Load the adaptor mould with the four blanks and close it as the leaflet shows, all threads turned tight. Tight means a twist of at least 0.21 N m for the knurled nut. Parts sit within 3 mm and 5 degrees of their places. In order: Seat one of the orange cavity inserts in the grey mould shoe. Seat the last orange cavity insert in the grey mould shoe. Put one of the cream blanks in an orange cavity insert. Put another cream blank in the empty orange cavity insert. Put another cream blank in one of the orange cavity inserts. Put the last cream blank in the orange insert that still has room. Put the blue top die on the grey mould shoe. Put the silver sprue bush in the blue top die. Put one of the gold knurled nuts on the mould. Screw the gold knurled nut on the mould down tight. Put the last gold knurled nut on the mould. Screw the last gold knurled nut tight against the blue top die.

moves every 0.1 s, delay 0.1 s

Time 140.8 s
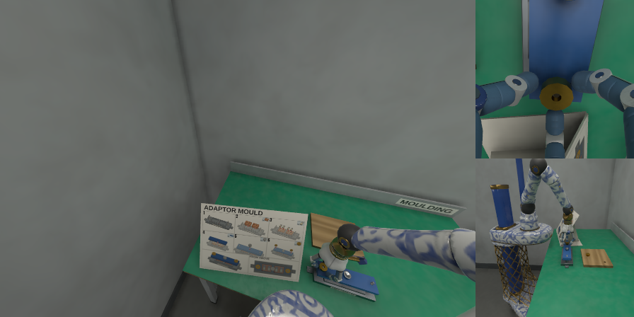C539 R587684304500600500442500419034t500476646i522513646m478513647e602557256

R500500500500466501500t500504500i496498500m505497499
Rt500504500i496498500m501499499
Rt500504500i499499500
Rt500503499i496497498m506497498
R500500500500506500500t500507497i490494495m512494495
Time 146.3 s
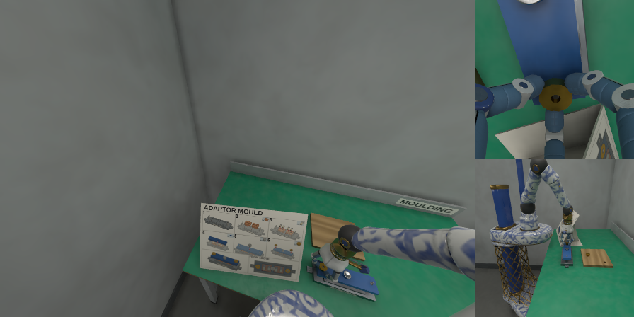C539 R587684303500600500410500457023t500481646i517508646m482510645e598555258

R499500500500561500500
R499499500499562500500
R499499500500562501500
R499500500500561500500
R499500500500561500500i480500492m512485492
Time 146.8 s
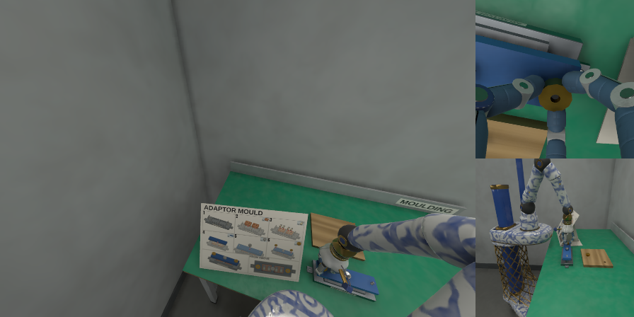C539 R587684303500600500422500562022t500481646i518504645m484512645e588550264

R499500500500561500500i480503492m510482492
R500499500500557500500t500509496i485502495m508487495
R500500500500485500500t500502499i496501499m502495499
Rt500499500i501501500m499499500
Rt500499500i502500500m500501499
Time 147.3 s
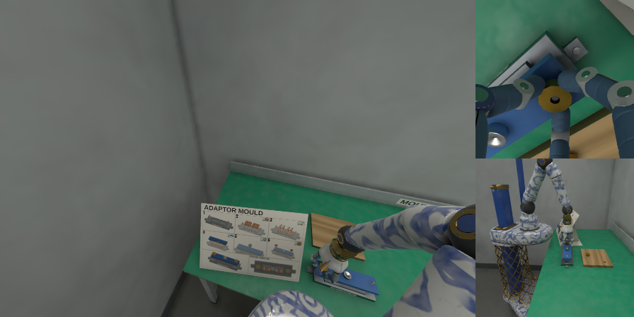C539 R587684303500600500480500598023t500481646i517503645m484514646e582548268

Rt500498500i502499499m500503499
Rt500498500i502500500
Rt500497500i502501500m499502500
R500500500500502500500t500502501i495505501m499495501
R500500501500508500500
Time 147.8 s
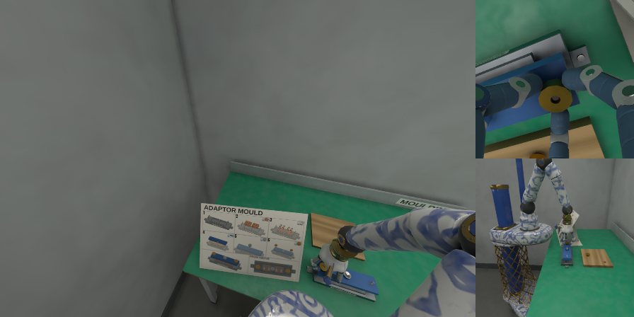C539 R587684303500600500464500593029t500478646i521504645m483516645e583548267

R500499501499514500500t500504501m500495501
R500499501499517500500t500501500i500503500m503496500
R501500500500517500500t500503499i496500499m502498499
R501500500500517500500t500508496i488495495m509494495
R500500499500516500500t500512494i484491492m512492493
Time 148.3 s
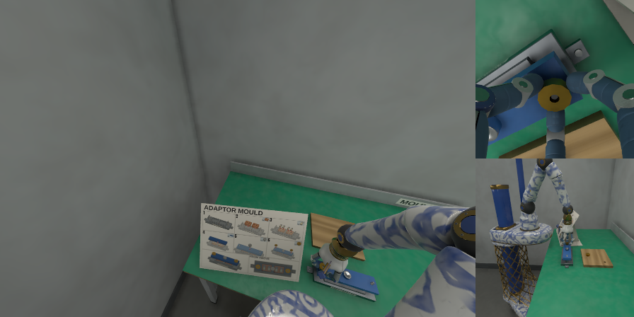C539 R587684303500600500486500599026t500480647i519510647m482512647e582548268

R500500500500516500500
R500499500500517500500t500512494i483492491m512490493
R499499500500517500500t500513494i481492490m512487492
R499499500500517500500t500515493i478491489m513486491
R499499500500517500500i478492489m513485491
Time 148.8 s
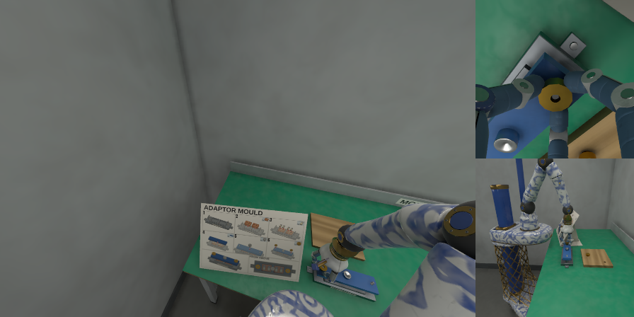C539 R587684303500600500516500599024t500481646i519507646m485514646e579548270

R499499500500516500500
R500499500500512500500
R500499500500508500500
R499499500500506500500i478494489m512483491
R499499500500506500500
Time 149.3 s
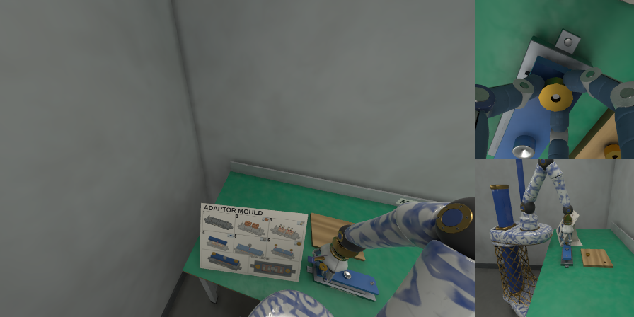C539 R587684303500600499538501592024t500481646i519506646m485514645e578548271

R499499501500506500500
R500499501500506500500i476495488m513488492
R500499501501506500500
R500499501501506500500
R500499500500506500500
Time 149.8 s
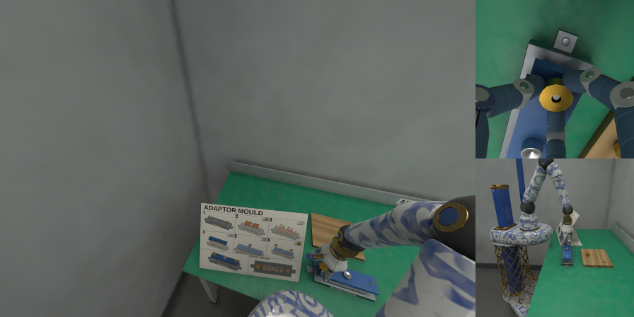C539 R587684303500600500548500588023t500481646i519505646m483511646e577547271

R501499500500506500500t501515493i478497489m515486491
R501499500500506500500
R501499500500507500500
R501500500500511500500t501514493i477498489m514484491
R501499500500514500500
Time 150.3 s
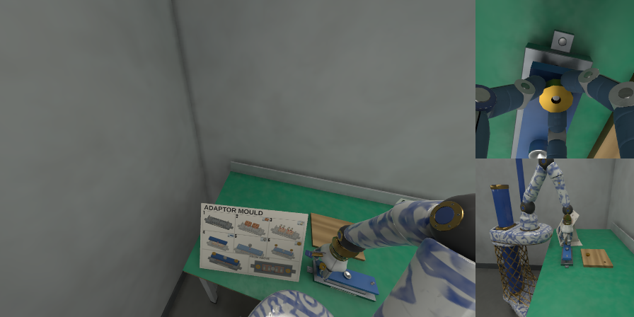C539 R587684303500600500557500582022t500482646i518504646m484513646e576547271

R501499500500512500500t501514493i476500489
R501499500500508500500i476502489m513482490
R501499500500506500500t501513494m512481491
R501499500500506500500
R501499500500507500500t501513494i476504490m511480491
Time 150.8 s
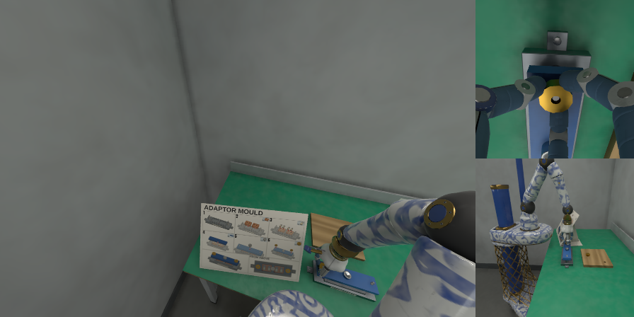C539 R586684303500600500570500571022t500483646i518503645m484514646e575547272

R502500499500506500500
Rt501513493i475505489m511479490
hold
Rt501513493m511478490
hold
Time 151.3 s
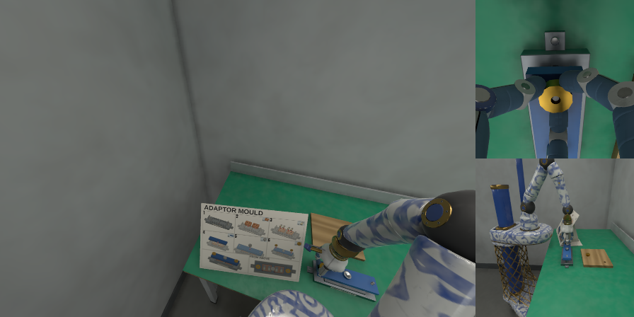C539 R587684303500600500575500567022t500483646i518503645m484514646e575547272

R500500500500500500500
Rt501513494m510478490
hold
hold
R500500500500500500500
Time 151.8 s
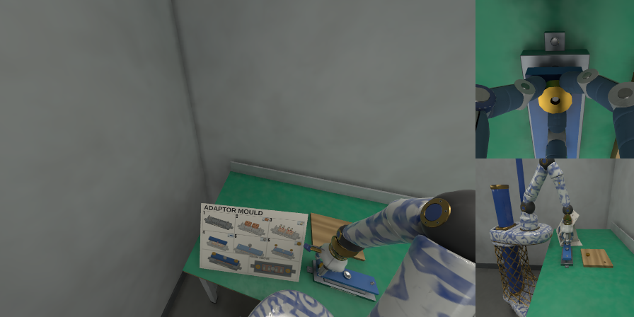C539 R586684304500600500574500567021t500483646i517504645m483512646e574547273

hold
Rt501513494i477505490m512478489
hold
R500500500500500500500
hold
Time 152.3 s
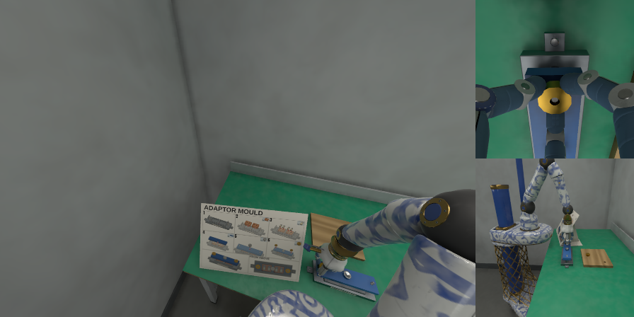C539 R586684304500600500573500568022t500483646i516505645m481512646e574547273

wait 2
Rt501512494i479502491m515482489
R501499499500502500500t500506498i491499497m508492496
R502499498500503500500t500499500i500500501m500500501
R502499498500503500500i500501500m499500500
Rt500499500i500502499m497500500
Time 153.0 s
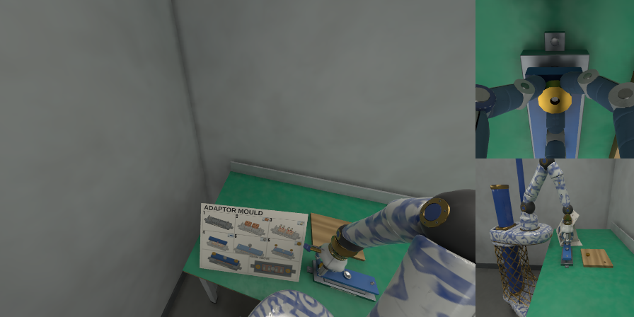C539 R586684303500600500574500567023t500482646i518504646m481512646e574547273

Rt500498500i500503499
R501500500t500497500i500503499m497501500
Rt500493500i504507500m496502500
Ri505508500m497501500
Rt500495500i505508501m499501500
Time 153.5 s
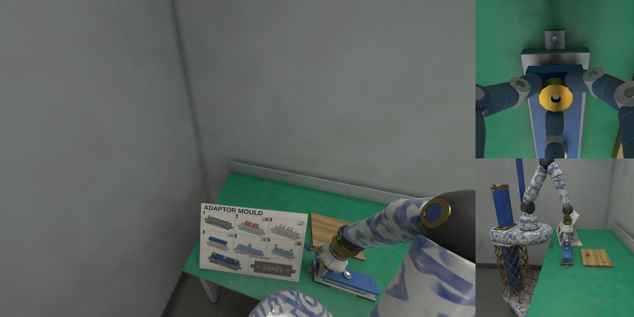C539 R587684303500600500575500566032t500477646i521508645m477513646e574547272

Ri502503501
hold
R500499500
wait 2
R500498500t500498500m499500500
R500489500t500497500i502501500m497501500
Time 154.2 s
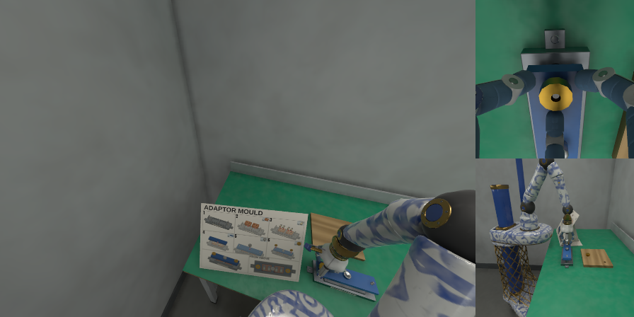C539 R587684303500600500575500566040t500472646i525514647m476514646e574547272

R502479501500497500500
R512479510500483500500
R524486521500466501500m499501500
R530497526500455501500
R531503527501451500500
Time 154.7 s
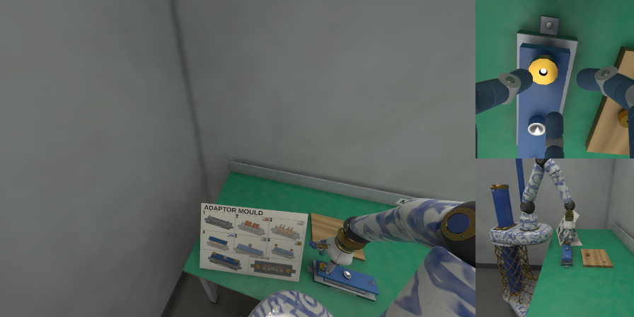C539 R592676308500600500557500582045t500469646i527515647m473515647e575545267

R529507525501450500500
R528508524501450500500
R529509525501449500500
R529509525501449499500
R529511525501453499500
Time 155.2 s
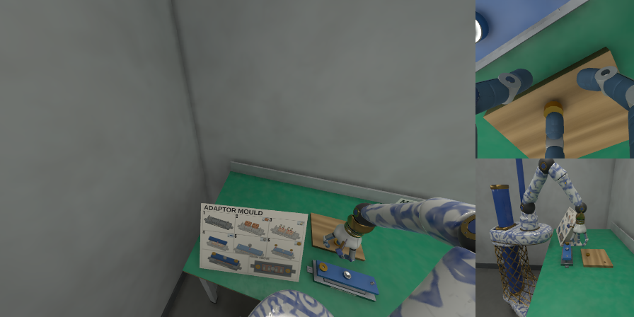C539 R607680321499600500469500595046t500469646i527515647m473516647e592555270

R527512524501459499500
R521514518501470499500
R512513511501482499500
R505508505500492500500
R501503502500497500500
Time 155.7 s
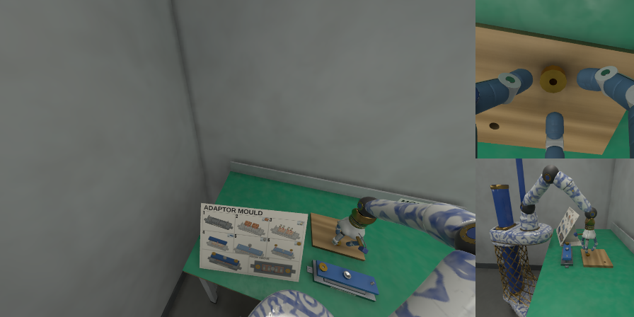C539 R619686331500600500419500558046t500469646i527515647m473516647e604568273

R500500500
hold
R500500500
R499507500
R498514499
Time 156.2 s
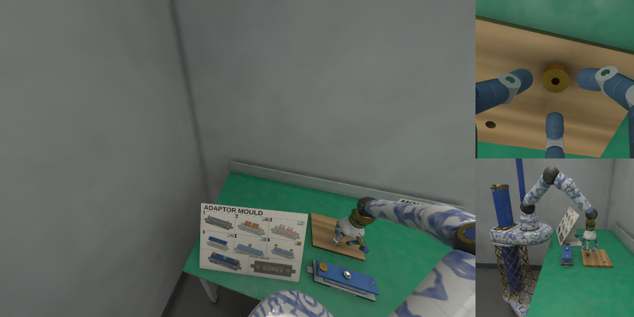C539 R620687331500600500417500556046t500469646i527515647m473516647e605569274

R499516499
R500514499
R500508500
Re502502499
hold
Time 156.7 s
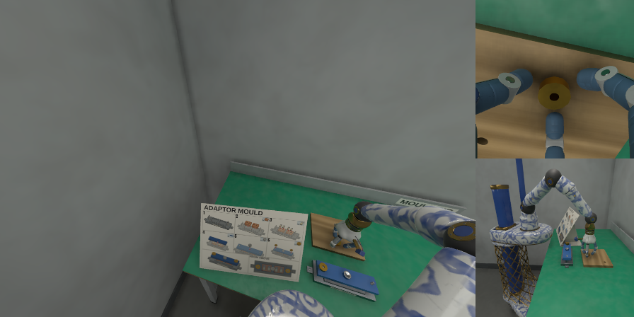C539 R619694331500600500417500556046t500469646i527515647m473516647e606573276

Rt500502500i498499500m502499500
Rt500504500i496498500m504498500
Ri496498500
Rt500504500i496498500m504497500
Rt500504500i496498500m504497500
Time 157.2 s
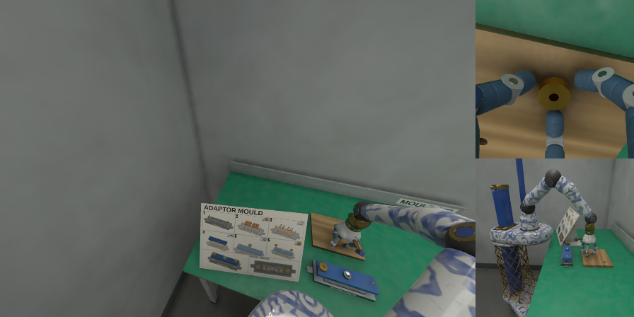C539 R619694331500600500417500556039t500473646i524514647m476514647e607573276

Rt500504500i496498500m504497500
Rt500504500i496497500m504498500
Rt500504500i496497500m505498500
Rt500504501i496497500m505498500
Rt500499500i495498500m500500499
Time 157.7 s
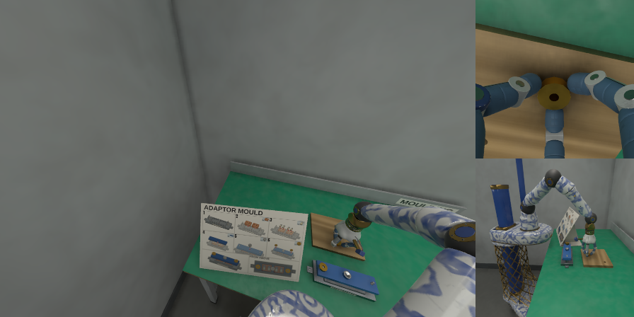C539 R619694331500600500417500556027t500478646i518510647m481511647e607573276

Rt500501499i497499499m503498498
Rt500506497i493496496m508495496
Rt500508497i492495495m511494495
Rm510494496
Ri492497496
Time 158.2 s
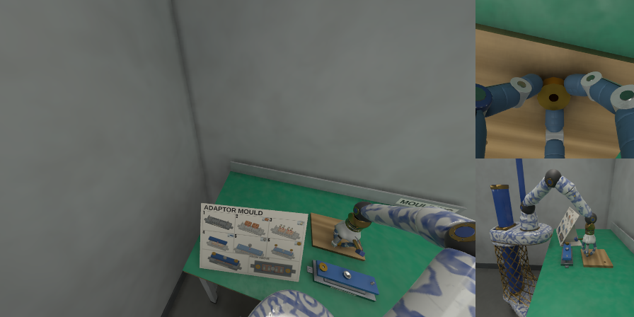C539 R619694331500600500417500556024t500479646i516508646m482510646e607573276

hold
Ri492497497
hold
hold
R500490500500499499500
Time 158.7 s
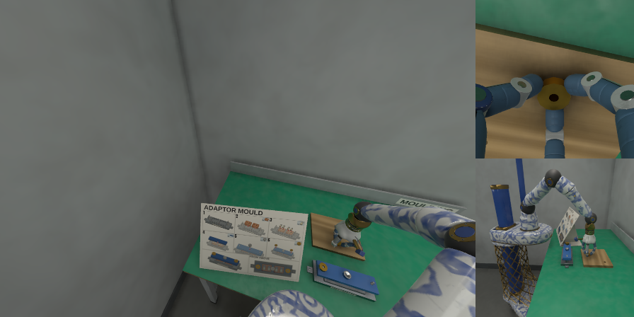C539 R619694331500600500417500556024t500479646i516509646m482510647e607573276

R500480499500494499500
R502472490500481500500
R504469480500468500500
R507474470500460500500t500508497i490496495m511493495
R507483465500456500500t500509496i489495494m512492494
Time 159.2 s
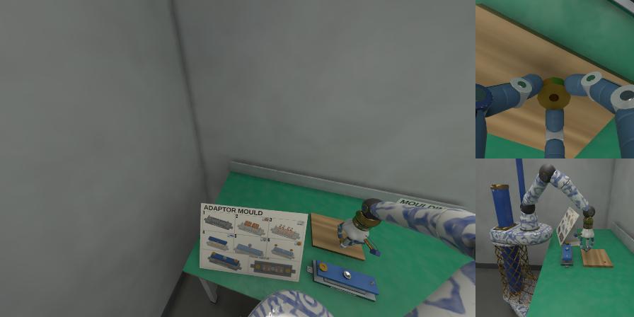C539 R620682326501600500403501526024t500479646i516509646m482510647e606566268

R508490463500455500500i488495494m513492494
R508492462500454500500t500509496i489495495e509496460
R508493461499454500500e509498458
R508494461499455500500e506499459
R507494462500460500500e502498462
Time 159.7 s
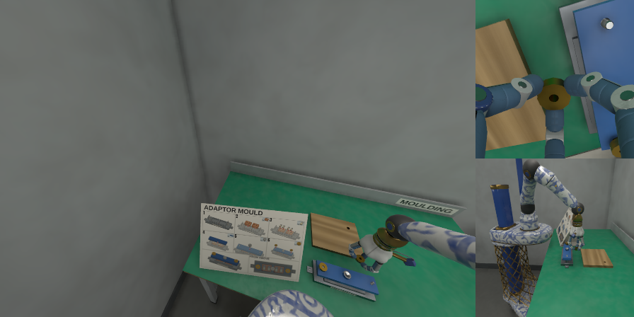C539 R624677306501600500415501447023t500480646i516509646m482510647e609562247

R507494466500467500500e499498466
R506495472500477500500e497498474
R504497480499487501500
R502498490499494501500
hold
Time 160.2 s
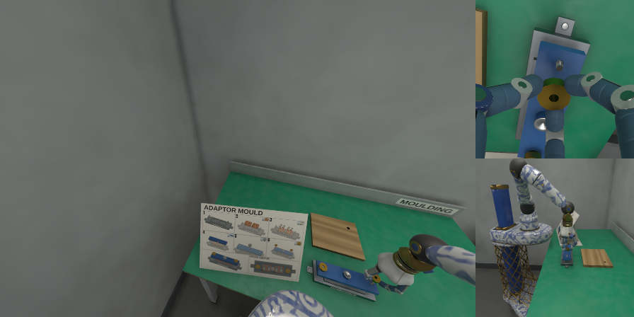C539 R627674291500600500447500415023t500480646i516509646m482510647e609560231

R500500500
hold
R500500500
R501502500
R502504499i489496495m513491493
R503505499
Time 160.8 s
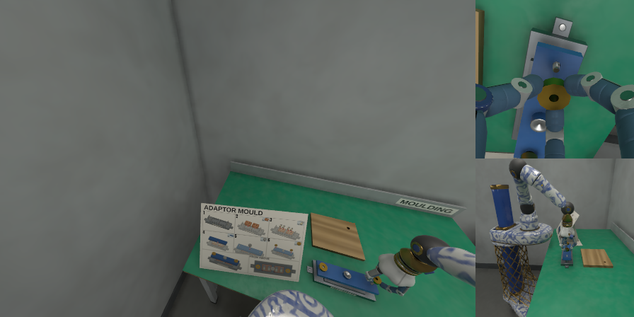C539 R627675291500600500447500415023t500480646i516509646m482510647e609561230

R502505499
R502505499
R502505499
R503505499
R502505499
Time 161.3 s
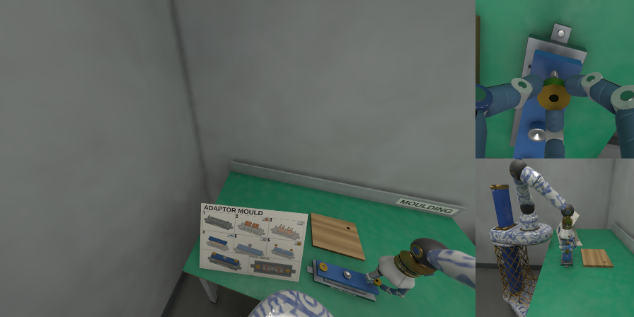C539 R629678290500600500447500415023t500480646i516509646m482510647e611562231

R501504500
R500504500
R500505500
R500505500
R500505500
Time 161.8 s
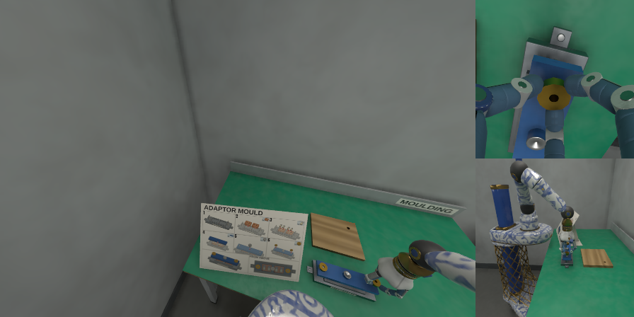C539 R629681290500600500447500415023t500480646i516509646m482510647e612564231

R500505500
R500506500
hold
R500499500
R500500500
hold
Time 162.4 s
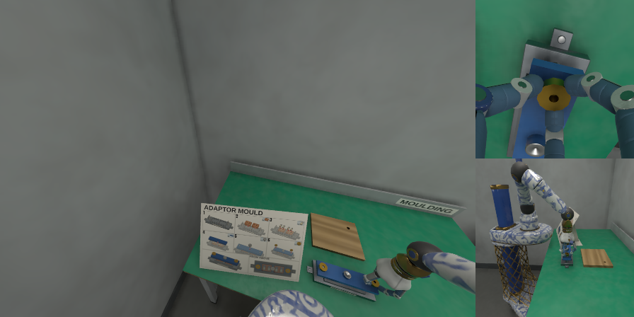C539 R629683290500600500447500415023t500480646i516509646m482510646e613565232

hold
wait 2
R500500500500525500500
R499500499500549500500t499512495i485493493m517489491
R499500500500560500500t499513494i484493492m518488490
R499500500500561500500t499513494
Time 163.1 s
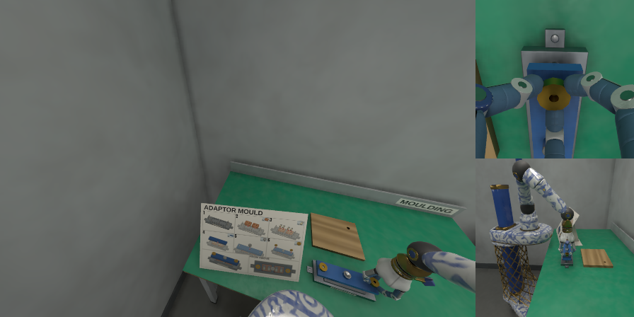C539 R629683290500600500422500438023t500480646i516508646m482510646e611563235

R500500500500561500500t499513494i483494492
R500500500500561500500
R500500499500561500500
R500501499500561501500
R500500499500561501500
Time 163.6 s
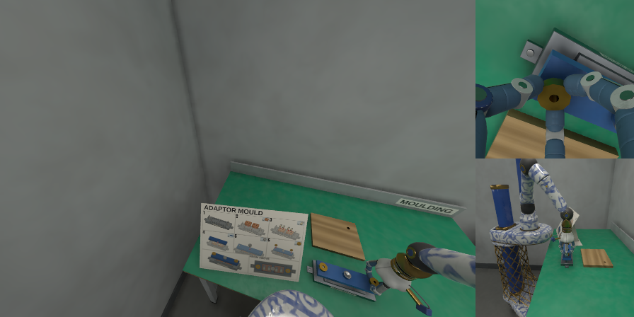C539 R629683290500600501409500542023t500480646i516508646m482510646e604556245

R500500499499560501500e491495516
R499501499499561500500
R499501499499561500500
R500500499500561500500
R500501498500560501500
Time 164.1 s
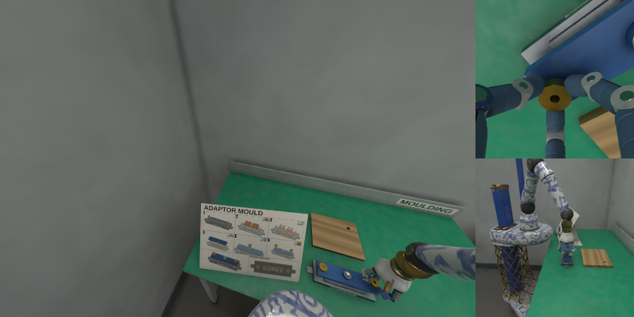C539 R629683290501600500498500600023t500481645i516509646m483511646e598553254

R499501498500560501500
R499501498500561501500t499511495i482493491m516486490
R499501498499561501500
R499501497499562501500
R499501497499561501500m517485490
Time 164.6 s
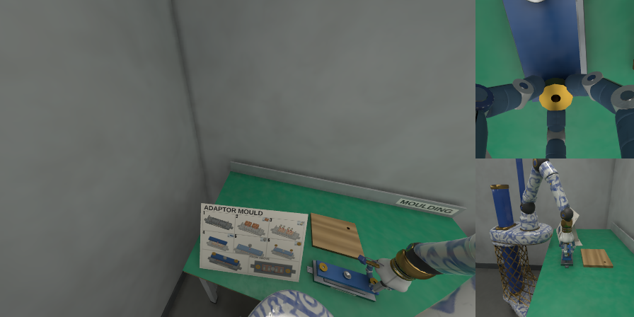C539 R629683290500600501588499547023t500481645i517509646m483511646e593552262

R498501497500560501500e492501512
R498501497500560501500
R498501496499560501500
R497501496499561501500i480495490m515486490
R497501497499561501500
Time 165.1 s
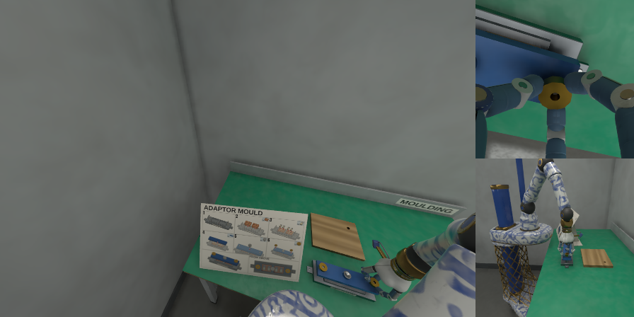C539 R629683290501600501581500442023t500480646i518507646m485511646e587552270

R497501497499561501500t500513494i479497491
R496501497499561501500
R496501497500561501500
R496501497500561501500i480498491m514487491
R496501497499561501500e490506516
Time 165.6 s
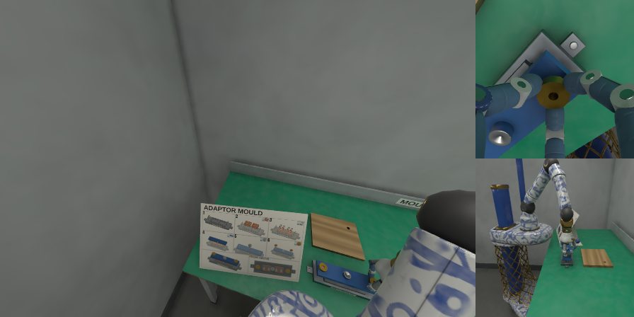C539 R629683290501600501484501401023t500479646i517507646m484509646e581554278

R496502498499560502500t500511495i486498494m511491493
R497502498500560502500t500504498i496499498m505497498
R497501498500557501500t500500499i502500501m501501500
R497501498499537501500t500499500m501502500
Rt500499500i503502500m500501499
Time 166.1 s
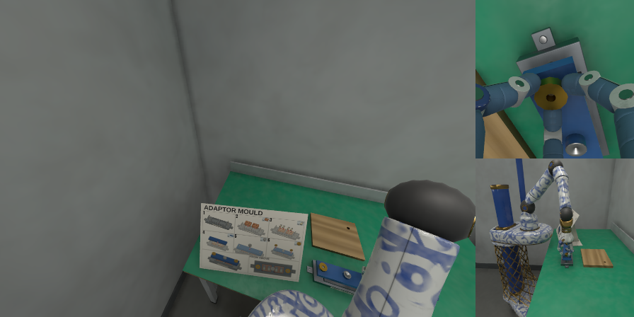C539 R628683290501600501405501468025t500477646i517506646m482509646e576557287

Rt500499500i503502500m499501500
Rt500499500i503502500m498501500
hold
R500501500500500500500
R501500501500487500500
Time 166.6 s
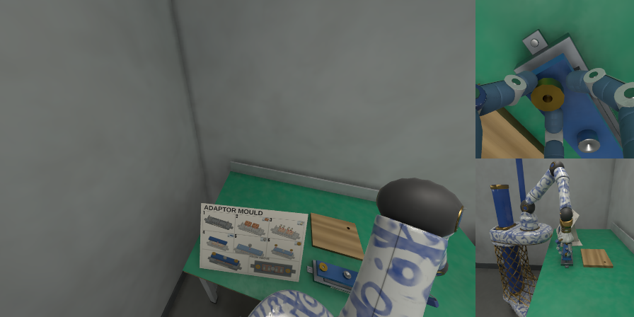C539 R628683289500600501402500480031t500474647i520509646m480511646e575558288

R502500503500463500500
R503500503500445500500
R502500502500440499500
R501499500500439499500t500501500i501502500m499501500
R500499499500439500500i501503500
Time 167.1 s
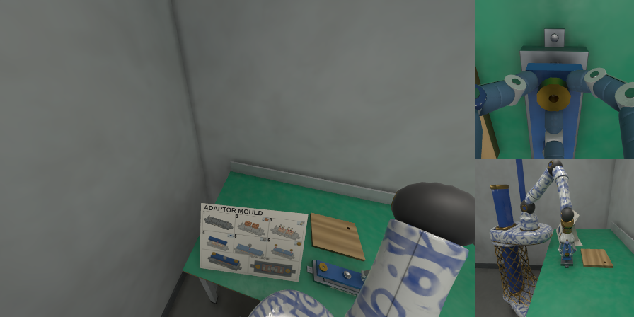C539 R629683290500600500436500423032t500474647i521509646m480511646e579556284

R500500500500439500500
R500500500501440500500i501502500m499501500
R500500500501439500500
R501499500500439500500t500499500
R500500500500440500500i500501500e512497482
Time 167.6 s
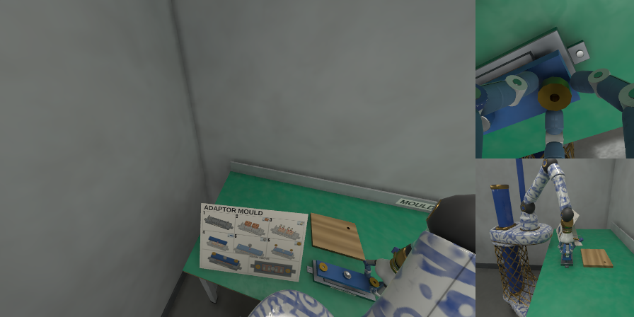C539 R629683290500600500541500409034t500475647i522512646m478512647e585553275

R500500500500440500500
R500499499500440500500
R500499500500439500500
R500500500501439500500
R500500500501440500500
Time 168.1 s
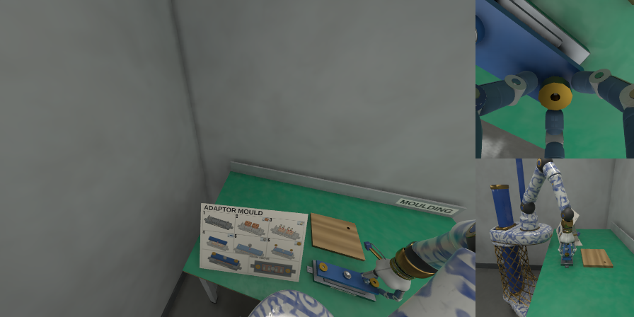C539 R629683290500600500600500495035t500474647i522513646m478512647e590552267

R500500500500439500500
R500500500500439500500
R500500500500440500500
R500499500500440500500
R500500500500439500500
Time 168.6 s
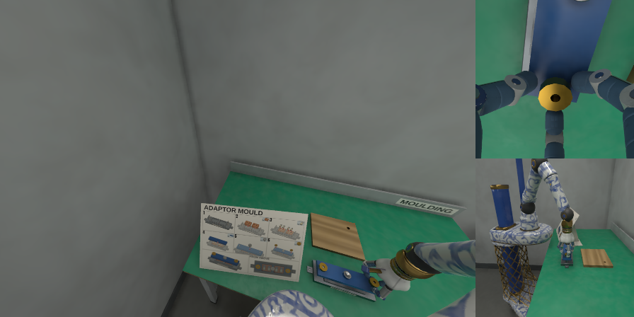C539 R629683290500600500549500587035t500474647i522513646m478512647e596553258

R500500500500439500500e513505481
R500500500500439500500
R501500500500440499500
R500500500500440500500
R500500500500440500500
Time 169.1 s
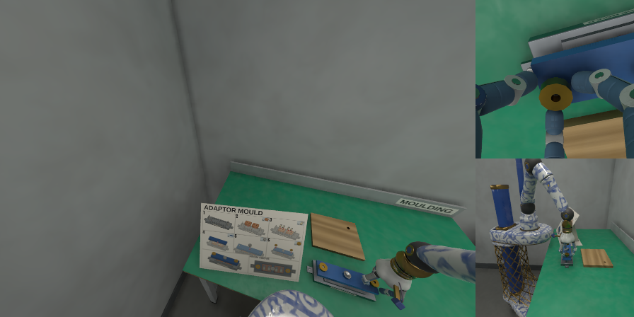C539 R629683290500600500443500582035t500474647i522513646m478512647e602555249

R500500499500439500500
R500500500500439500500
R500500500500440500500
R500500500501440500500
R500500499501439500500t500505500i496498500m504498500e513513479
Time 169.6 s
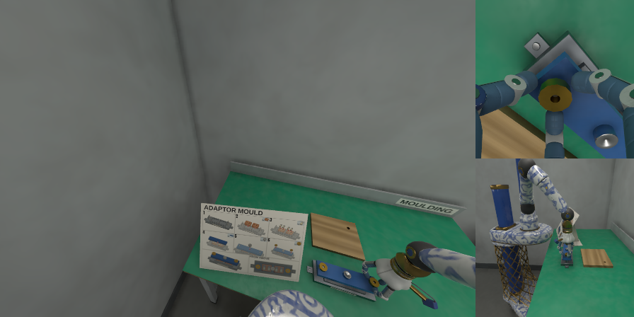C539 R629683290500600500401500487035t500474647i522513646m478512647e608560240

R500499500500439500500
R500500500500453499500t500505500i496498500m504498500
R500500500500476499500t500505500i496498500m500501500
R500500500500493500500t500505500i496497500m499501500
Rt500500499i499499500
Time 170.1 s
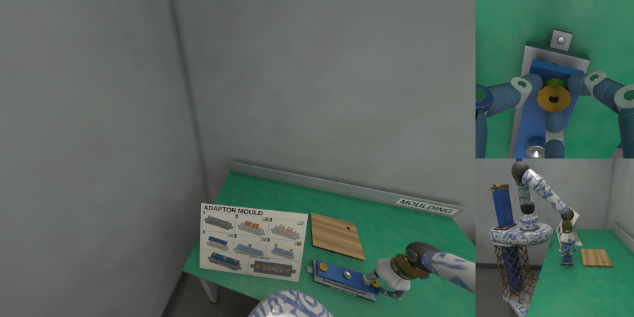C539 R629683290501600500447500415027t500479647i518511647m480511647e613565233

Rt500506497i494496497m508495497
R499500500500514500500t500510495i489493493m514492493
R499500500500537500500m513492494
R499500500500554500500t500510496i488494494m512492494
R500499500500560500500t500510496i487495494m512491494e490489514
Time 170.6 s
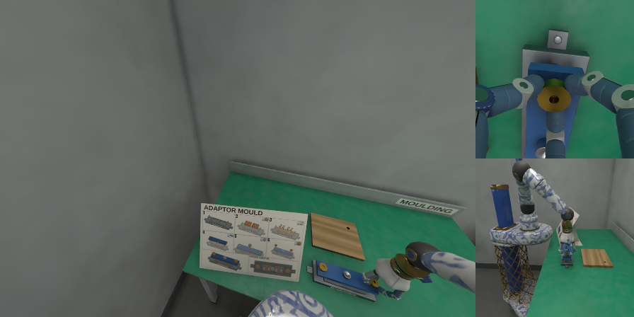C539 R629684290500600500429500430023t500481646i517509646m482511646e612563235

R500499500500561500500t500512495i485494493m513490493
R500500500500561500500t500513494i483493491m515489492
R500499500500561500500t500513494i483491491m516488491
R500499501500562501500
R500500501500561501500i483492491
